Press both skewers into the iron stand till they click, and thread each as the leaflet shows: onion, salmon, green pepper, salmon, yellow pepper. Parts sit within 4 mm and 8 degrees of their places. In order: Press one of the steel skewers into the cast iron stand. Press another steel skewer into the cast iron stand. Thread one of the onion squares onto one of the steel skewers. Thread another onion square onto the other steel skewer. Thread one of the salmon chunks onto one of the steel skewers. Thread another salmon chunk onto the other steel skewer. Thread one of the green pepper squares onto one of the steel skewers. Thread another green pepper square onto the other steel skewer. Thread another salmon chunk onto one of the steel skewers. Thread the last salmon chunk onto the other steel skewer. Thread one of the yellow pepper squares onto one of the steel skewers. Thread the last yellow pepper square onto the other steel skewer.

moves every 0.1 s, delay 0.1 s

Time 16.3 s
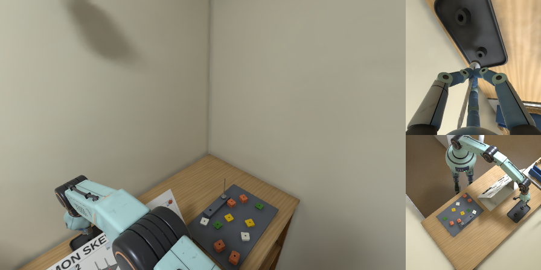C527 R384653365469592524481519404000t500491647i506503646m494503646e473578300

R500500500
R501502500
R501505500
R501505500
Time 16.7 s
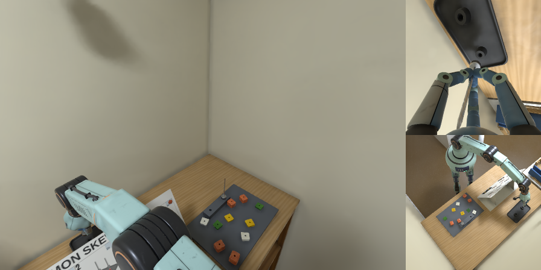C527 R384653365469592524481519404000t500491647i506503646m494503646e473578300

R502505500
R502505500
R501505500
R501506500
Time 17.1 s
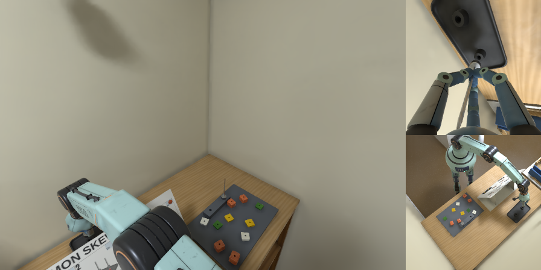C527 R385656365469592524481519404000t500491647i506503646m494503646e473578301

R501506500
R501505500
R500505500
R500506500
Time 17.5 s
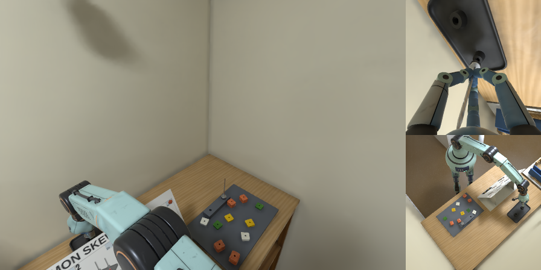C527 R385658365469592524481518404000t500491647i506503646m494503646e473579301

R500506500
R499505500
R497503501
R495502502
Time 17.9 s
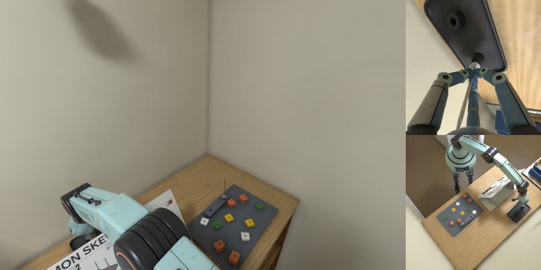C527 R385661365469592524481518404000t500491647i506503646m494503646e473580301

R495502503
R495502502
R495501502t500502500i499500500m502499500
R495502502t500503500i498500499m503499499
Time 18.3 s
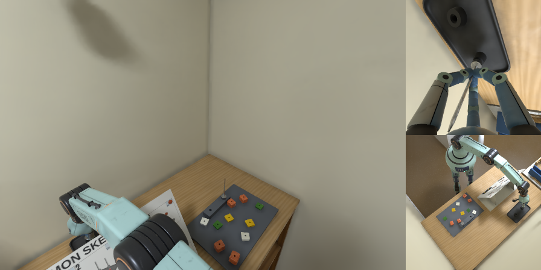C527 R383662366469592524481518404000t500490647i506503646m493504646e471585301

R497504502t500505499m504498498
R499505501t500507498i495498497m507497496
R500506500t500507496i492497496m509496494
R500506500t500507495i490496494m509495493
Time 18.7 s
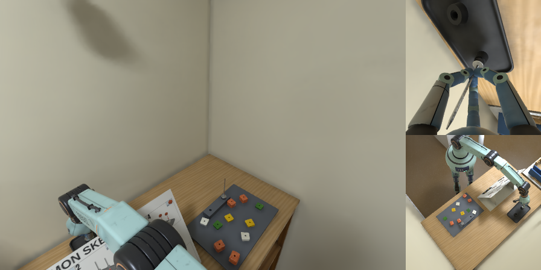C527 R382663367469592524481518404001t500491648i508505646m493505647e471589302

R500499500
hold
Rt500501500i497497500m503498499
Ri496496499m505497499
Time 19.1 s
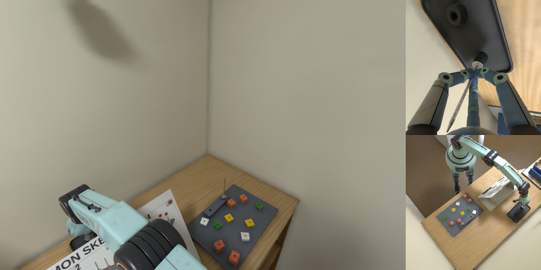C527 R382663367469592524481518404001t500492646i507505645m493504646e471588302

Rt500502500i495494499m507496498
Rt500504499i492494497m510495497
R499501500t500506497i491494495m511494494
R499504500t500509495i489495493m512494492
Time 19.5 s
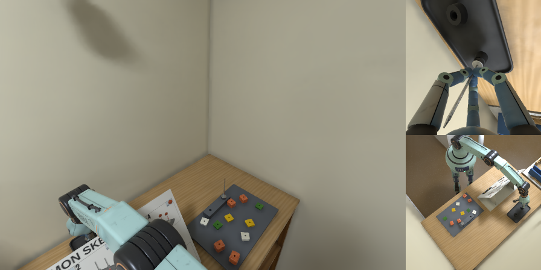C527 R382663367469592524481518404001t500490648i507503647m493503647e471588302

R500508500
R500514501t500503498i498501498m501500498
R500520501t500505497i497502498m502500497
R499523501500500500500t500507496m504500496
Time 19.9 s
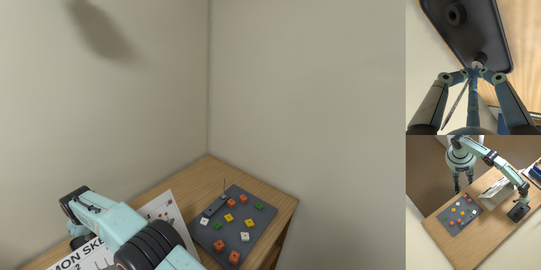C527 R382665367468592524481519404000t500490648i506502645m493503647e470589302

R499518501t500509496m506498495
R499513500t500510496i498499501m507496496
R498511501t500510496i498496502m508494496
R498506500
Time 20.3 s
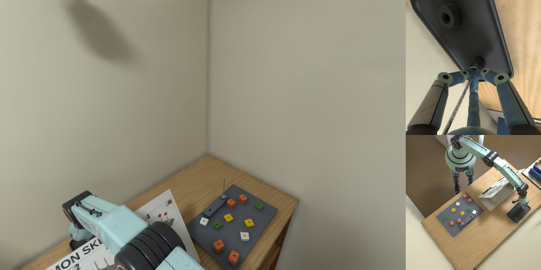C527 R381669367468591525481519404001t500491647i505505644m493505645e469591303

R498501500
R498496501
R498493501
R498493501t500501499i500497498m501497500
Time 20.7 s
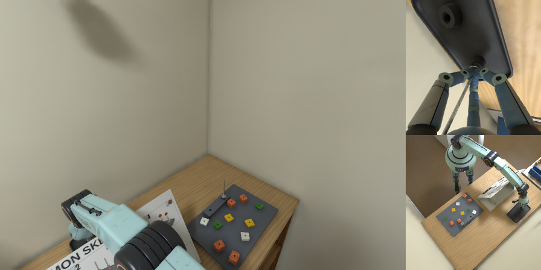C527 R382668366469592524481519404001t500491647i506505647m494505646e470590302

Rt500502498i499495496m501495500
Ri499494496m501492499
Rt500505497i495492494m502491498
R500499500t500503498i495495496m502495498
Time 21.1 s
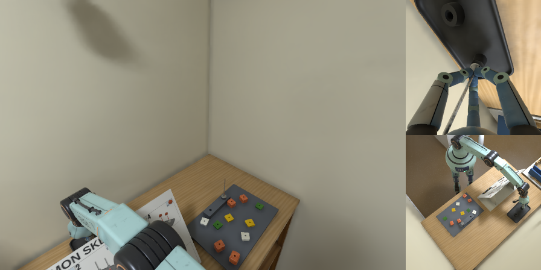C527 R382666367469592524481519404002t500490647i510505647m494503647e470590302

Rt500501500i498500500m501502500
R500495500t500498500i501502501m499504500
R500484500t500496500i503503501m497505500
R500471500500501500500t500493500i505503500m494506500
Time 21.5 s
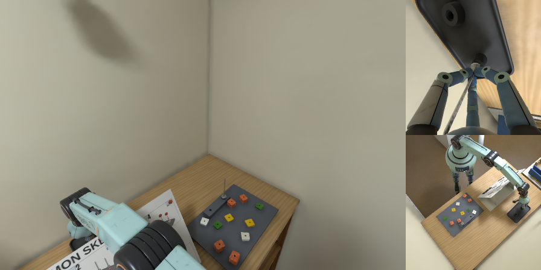C527 R382665367468592524481519404004t500490647i511506647m493502647e471589302

R501460500500503500500t500489500i511506499m489508500
R501453500500505501500i507504499
R502448501500507502500
R508452505499509502500
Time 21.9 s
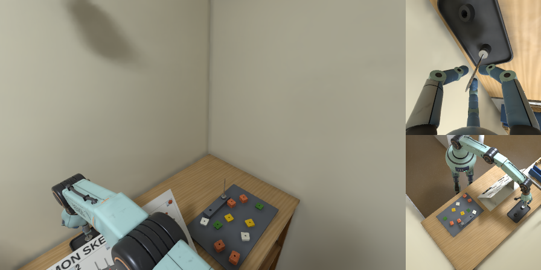C527 R382649367468591526477519405025t500479647i519511647m484510646e472581300

R523466514497510501500
R537481523496510500500
R545490528496509499500
R547496529497509498500
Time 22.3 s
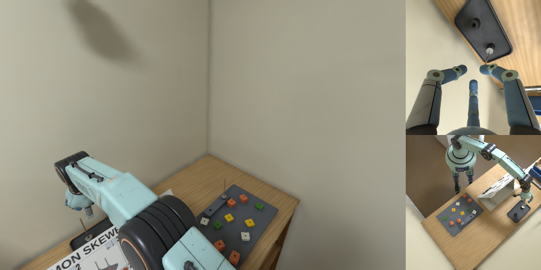C527 R391633372470592527463515408029t500478647i520511646m481511647e478570302

R547498529497509497500
R546498529496509497500
R546498529496509498500
R546498528497509498500
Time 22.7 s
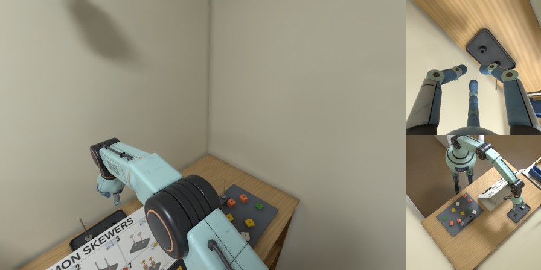C527 R412632385477594526451512414029t500478647i520511646m481511647e487564307

R546497529498509498500
R546497529498509497500
R547498528497509497500
R547499526498509498500
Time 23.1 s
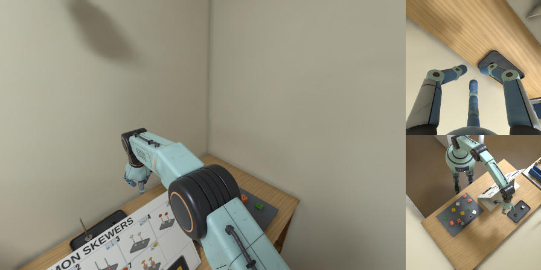C527 R432631398483595525440510421029t500478647i520511646m481511647e495563313

R549500524498510498500
R550500520498510498500
R551501517499509498500
R552502514499509498500
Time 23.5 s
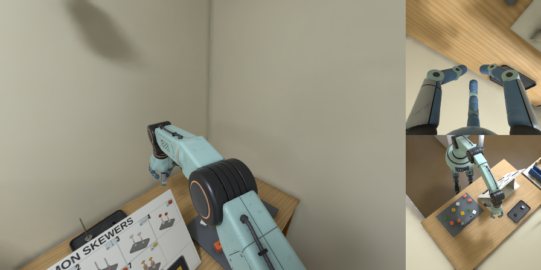C527 R454631408489597523429509430029t500478647i520511646m481511647e504562318

R552503511499509498500
R553503510499509499500
R554504509499510499500
R553504509499509498500
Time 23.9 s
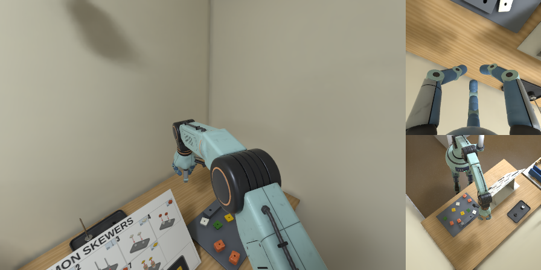C527 R477632414493597523421509440029t500478647i520511646m481511647e514557320

R553504509500509498500
R554504509500509498500
R554504509500509499500
R549504509500509499500
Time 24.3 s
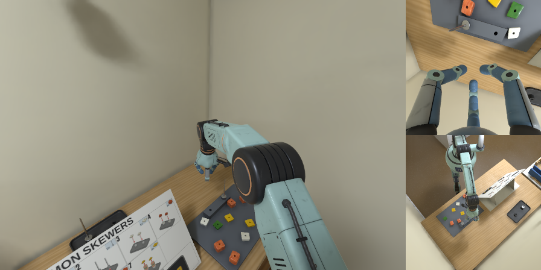C527 R501634418499597523413510451029t500478647i520511646m481511647e524554321

R540503507499507499500
R528502504499505499500
R514501502500503499500
hold
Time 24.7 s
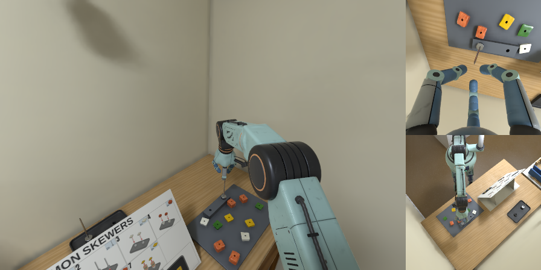C527 R519635421502597522409511461029t500478647i520511646m481511647e531555323

hold
R499511499
R499523499
R499532499
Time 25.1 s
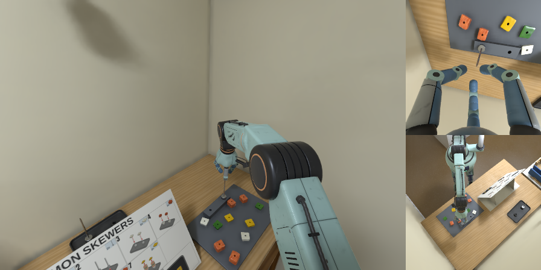C527 R519637421503597523408511462029t500478647i520511646m481511647e531555324

R500536500
R500539500
R500538500
R500533500
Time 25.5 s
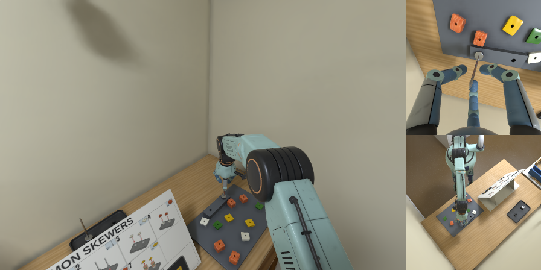C527 R519652421503597522408511462029t500478647i520511646m481511647e531560327

R500526500
R500513500
R500504499
hold
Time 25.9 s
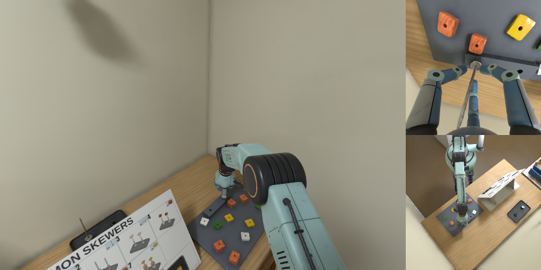C527 R519663421503597522408511462029t500478647i520511646m481511647e530565329

R500500500
Rt500511500i491495501m509495500
Rt500513500i492495501m508495501
Rt500512500i491495500m509495500
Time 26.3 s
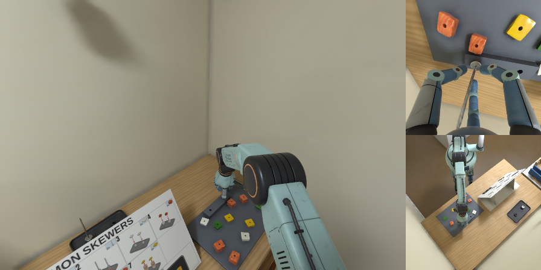C527 R519663421503597523408511462025t500480647i518510647m482511647e530565329

Ri491495498m509495498
hold
hold
Rt500503498i493496497m504497498
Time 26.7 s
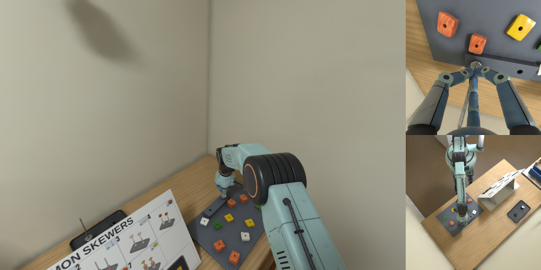C527 R519663421503597523408511462003t500491647i509505647m492505646e530565329

Rt500504497i491495495m506496497
Rt500505497i488494494m508495497
Ri487493492m509495495
Rt500507497i486493491m511495494
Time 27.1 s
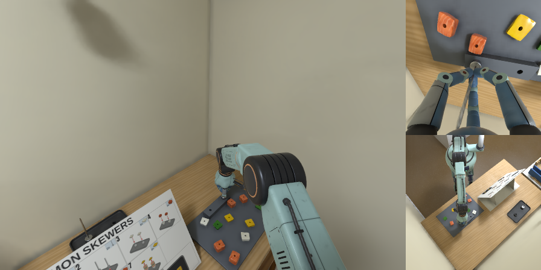C527 R519663421503597523408511462001t500491647i507504646m493503646e530565329

Rt500508496i485493490m512495492
hold
R500498500
R500490500
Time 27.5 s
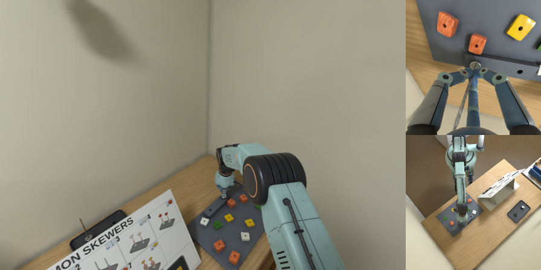C527 R519663421503597523408511462000t500490647i506504646m493503646e530565329

R498480500
R490475499500498500500
R479476497500495501500
R464484495500492501500
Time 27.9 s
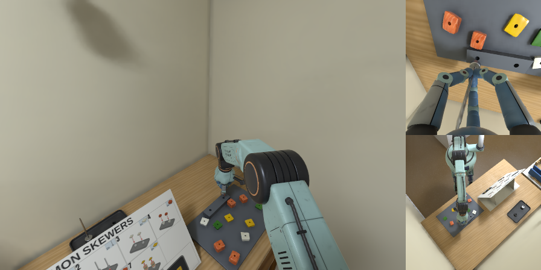C527 R517656421502597523409511461000t500491647i506504646m493503646e530562327

R453492494501490501500
R448496493501489501500
R449496493501489501500
R449496493501489501500
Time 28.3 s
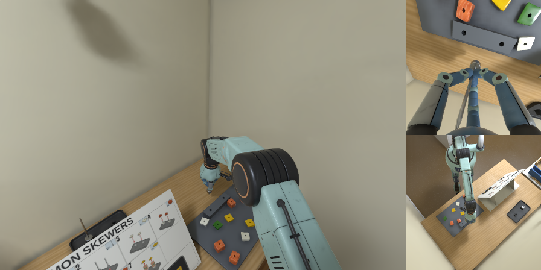C527 R499651418498597524415511448000t500491647i506504646m493503646e522560325

R449496494501490502500
R449497494501490502500
R448497493501489501500
R448497491502489501500
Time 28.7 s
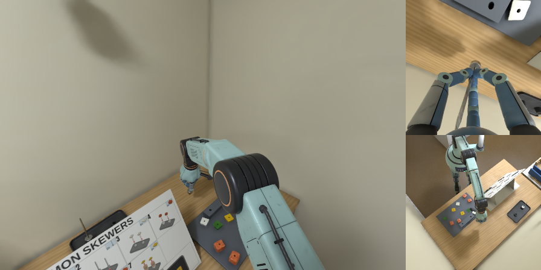C527 R476650415492597524424510436000t500491647i506504646m493503646e513563323

R450498488502489502500
R451499486502489502500
R451500484502489502500
R452502481502489501500
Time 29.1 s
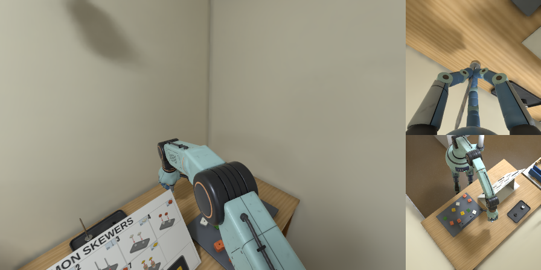C527 R453649410487596525436511424000t500491647i506504646m493503646e503567321

R452503478503489501500
R454503477503489502500
R454504476502489502500
R455504476503490501500
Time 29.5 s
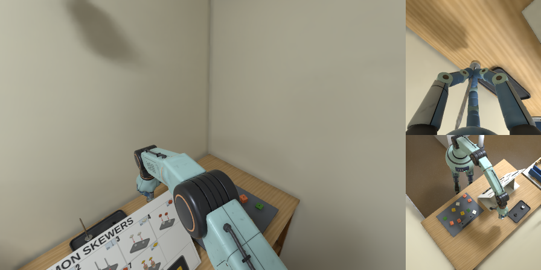C527 R432650401481595526449513415000t500491647i506504646m493503646e494570317

R455505475503490501500
R454504475503489501500
R456504477503490501500
R464503481503492501500
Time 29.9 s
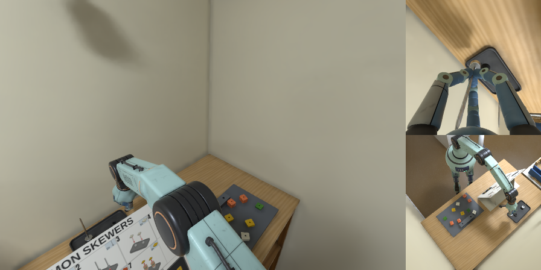C527 R412652390476593527463516409000t500491647i506504646m493503646e485574312

R475503486502494501500
R487501493
hold
hold
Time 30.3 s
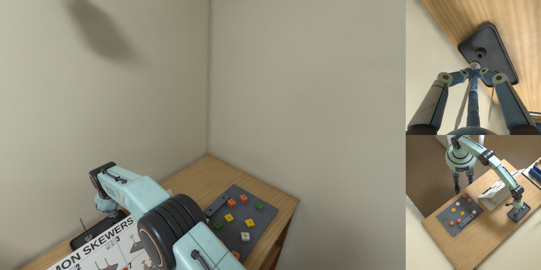C527 R400653384473592527471519406000t500491647i506504646m493503646e480579309

hold
hold
R500500500
R501502500
R501504500
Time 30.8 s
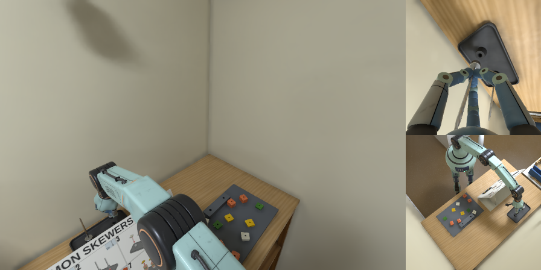C527 R400653384473592527471519406000t500491647i506504646m493503646e480579309

R501505500
R501506499
R501506500
R501505500
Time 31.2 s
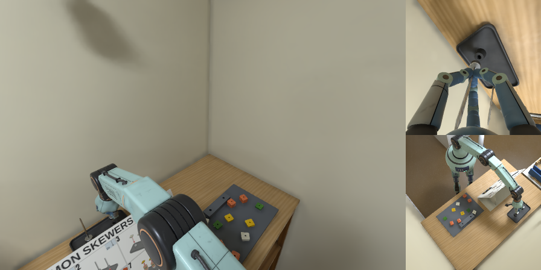C527 R401655384473592527471519406000t500491647i506504646m493503646e480579309

R502505500
R501505500
R500505500
R500506499
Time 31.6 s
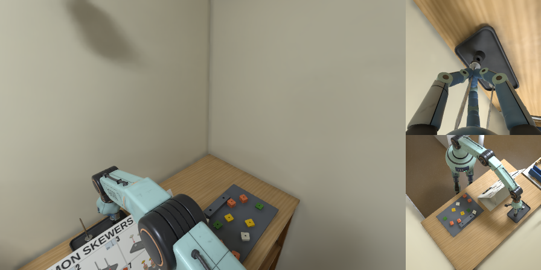C527 R401658384473592527471519406000t500491647i506504646m493503646e480579309

R500506499
R500506500
R499505501
R498503502
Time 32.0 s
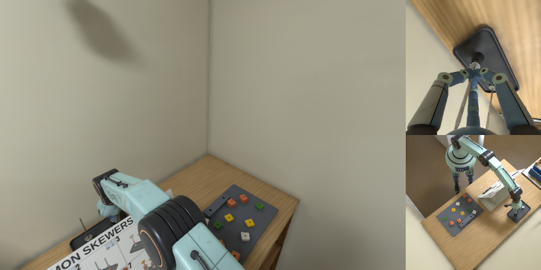C527 R401660384473592527471519406000t500491647i506504646m493503646e480580309

R496502502
R495501503
R495502503
R496502503
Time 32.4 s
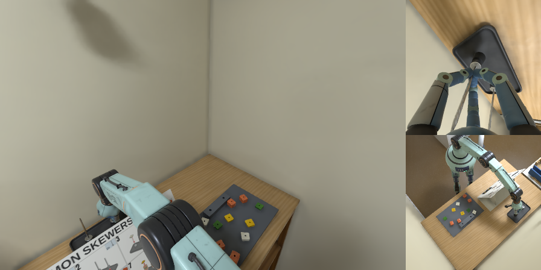C527 R400661385473592527471519406000t500491647i506504646m493503646e479584310

R496502503
R497503502t500502500i500499500m502500500
R498505501t500503499i500498500m504500499
R499506501t500505499i500497500m506499498
